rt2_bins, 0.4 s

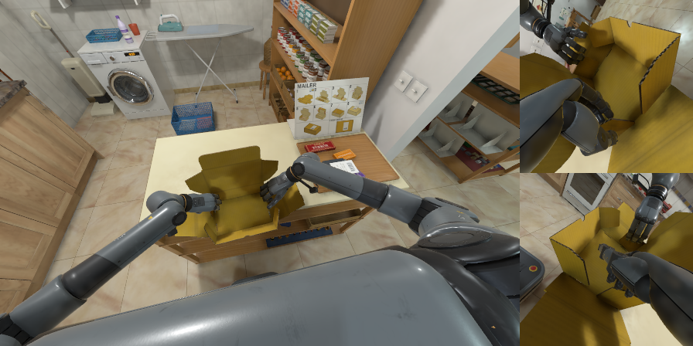R 441 -155 906, 2 1 -100, -2 100 1, 0, tips 67 95 79, 27 73 101, 6 76 107, -15 70 101. L 454 127 901, 33 1 -94, -3 100 0, 20, tips 17 -28 123, 25 -64 124, 6 -64 124, -14 -63 120. Base. Head -12 55. Camera 119 -15 1579, 56 -12 -82, -21 -98 0

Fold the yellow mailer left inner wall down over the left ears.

0 128 128 128 128 128 128 255 128 128 128 128 128 128 128 128 128 128 129 129 104 131 161 128 141 128 149 128 130 129 128 125 128 128 125 129 128 125 129 128 128 128 128 128
